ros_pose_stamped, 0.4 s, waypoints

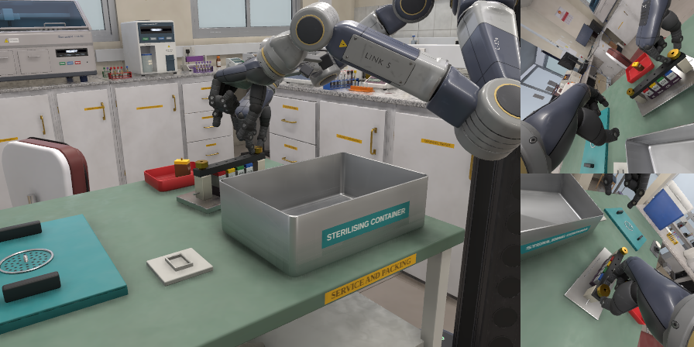R 505 67 97, 0 0 -100, 59 80 0, 11, tips 10 27 124, 16 62 126, 7 44 67, -9 40 59, -21 39 54. L 543 273 188, 37 5 -93, -72 65 -25, 32, tips 15 -14 124, 15 -80 125, 6 -44 74, -10 -40 66, -21 -39 59. Base. Camera 464 1079 347, 3 -95 -30, -100 -2 -3
right_pose: {position: {x: 0.5048, y: 0.0670, z: 0.0966}, orientation: {x: -0.313, y: -0.950, z: 0.002, w: 0.001}}
right_gripper: {position: 0.0108}
right_thumb: {thumb_x: 0.0097, thumb_y: 0.0274, thumb_z: 0.1236}
right_index: {index_x: 0.0155, index_y: 0.0622, index_z: 0.1259}
right_middle: {middle_x: 0.0068, middle_y: 0.0440, middle_z: 0.0670}
right_ring: {ring_x: -0.0094, ring_y: 0.0403, ring_z: 0.0591}
right_little: {little_x: -0.0209, little_y: 0.0393, little_z: 0.0538}
left_pose: {position: {x: 0.5434, y: 0.2732, z: 0.1877}, orientation: {x: -0.414, y: 0.891, z: -0.057, w: 0.179}}
left_gripper: {position: 0.0323}
left_thumb: {thumb_x: 0.0151, thumb_y: -0.0144, thumb_z: 0.1241}
left_index: {index_x: 0.0150, index_y: -0.0795, index_z: 0.1254}
left_middle: {middle_x: 0.0059, middle_y: -0.0438, middle_z: 0.0741}
left_ring: {ring_x: -0.0096, ring_y: -0.0402, ring_z: 0.0657}
left_little: {little_x: -0.0213, little_y: -0.0393, little_z: 0.0593}
base: {forward: 0.0000, left: 0.0000, turn_left: 0.000}

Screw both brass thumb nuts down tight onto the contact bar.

right_pose: {position: {x: 0.5040, y: 0.0673, z: 0.0964}, orientation: {x: -0.613, y: -0.790, z: 0.003, w: -0.001}}
right_gripper: {position: 0.0000}
right_thumb: {thumb_x: 0.0194, thumb_y: 0.0385, thumb_z: 0.1214}
right_index: {index_x: 0.0177, index_y: 0.0497, index_z: 0.1216}
right_middle: {middle_x: 0.0069, middle_y: 0.0441, middle_z: 0.0633}
right_ring: {ring_x: -0.0104, ring_y: 0.0413, ring_z: 0.0570}
right_little: {little_x: -0.0211, little_y: 0.0406, little_z: 0.0513}
left_pose: {position: {x: 0.5435, y: 0.2729, z: 0.1878}, orientation: {x: -0.413, y: 0.891, z: -0.056, w: 0.179}}
left_thumb: {thumb_x: 0.0153, thumb_y: -0.0142, thumb_z: 0.1241}
left_index: {index_x: 0.0150, index_y: -0.0795, index_z: 0.1255}
left_middle: {middle_x: 0.0059, middle_y: -0.0438, middle_z: 0.0742}
left_ring: {ring_x: -0.0097, ring_y: -0.0401, ring_z: 0.0655}
left_little: {little_x: -0.0210, little_y: -0.0392, little_z: 0.0594}
base: {forward: -0.0002, left: -0.0001, turn_left: 0.000}
